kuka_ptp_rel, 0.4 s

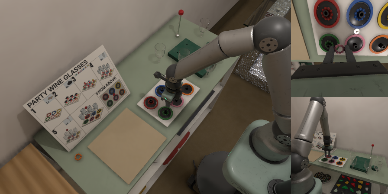R joints 0 31 13 115 -11 35 14, 490 89 72, 0 0 -100, 11 -99 0, 30. Torso joints 509. Camera 232 568 976, 35 -40 -85, -76 -65 -1

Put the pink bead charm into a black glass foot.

PTP_REL {A1 7.05, A2 -0.22, A3 0.77, A4 1.73, A5 -0.95, A6 -1.14, A7 -3.55}
GRIP(20.5)
